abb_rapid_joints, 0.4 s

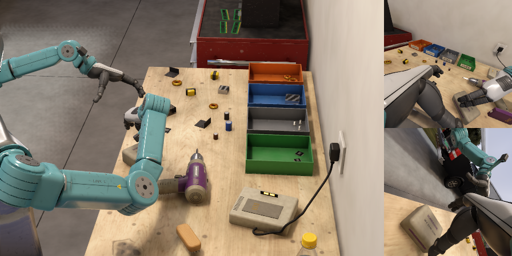R joints 65 11 -46 79 71 -69 -54, 569 29 97, 33 18 -93, -9 98 16, 96, tips 15 -12 123, 21 105 124, 4 105 125. L joints 71 46 -54 89 95 -57 44, 577 143 169, -20 -76 -62, -98 13 16, 96, tips 15 33 110, 21 -127 110, 4 -127 111. Torso joints 312. Camera -362 -1346 1117, 54 66 -52, 77 -64 -1
T_ROB_R: MoveAbsJ [65.3,11.4,-45.9,78.7,71.5,-69.4,-54.3], vmax, fine, tool0;
T_ROB_R: g_MoveTo 96.0;
T_ROB_R: Set_thumb [15.2,-11.6,123.2];
T_ROB_R: Set_index [21.0,105.3,124.3];
T_ROB_R: Set_middle [4.0,105.2,125.4];
T_ROB_L: MoveAbsJ [71.5,46.4,-54.1,88.6,94.5,-56.5,44.1], vmax, fine, tool0;
T_ROB_L: g_MoveTo 96.0;
T_ROB_L: Set_thumb [15.3,33.3,110.0];
T_ROB_L: Set_index [21.5,-126.6,110.0];
T_ROB_L: Set_middle [4.0,-126.9,111.1];
Set_torso [311.7];

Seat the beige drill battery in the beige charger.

T_ROB_R: MoveAbsJ [60.8,11.1,-46.9,76.0,70.4,-65.1,-59.0], vmax, fine, tool0;
T_ROB_R: Set_thumb [15.3,-10.2,123.9];
T_ROB_R: Set_index [21.0,103.8,125.0];
T_ROB_R: Set_middle [4.0,104.1,125.4];
T_ROB_L: Set_thumb [15.3,33.5,109.9];
T_ROB_L: Set_index [21.5,-126.6,110.1];
T_ROB_L: Set_middle [3.9,-126.9,111.1];
